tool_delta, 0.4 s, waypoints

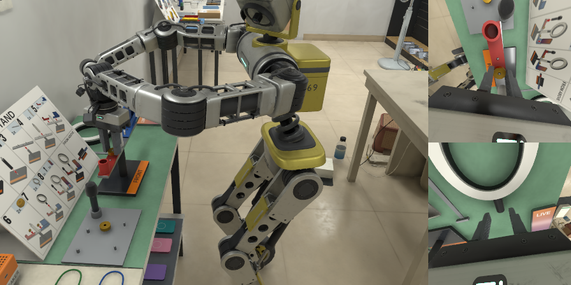R -359 614 1148, 25 97 -2, 8 0 100, 40. L -274 522 824, 0 100 0, -92 0 40, 25. Base. Camera 1472, 1 52 86, 100 -1 0

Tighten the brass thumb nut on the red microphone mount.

R499500499 L499499499500500553515 B500500500
